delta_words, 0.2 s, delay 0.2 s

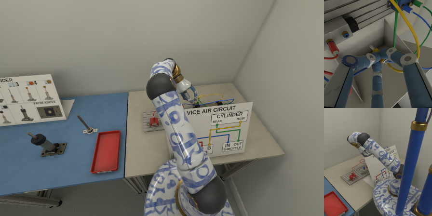R 184 563 521, 58 71 -40, 59 -71 -38, 1, tips 0 -3 144, 10 4 146, -11 4 145. Base. Head -8 50. Camera 736, 0 77 64, 100 0 0

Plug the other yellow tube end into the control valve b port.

R right 3 down 12 near 4 tipnear 1 tipright 2 open 1t500509494i481491488m519492488 E500500
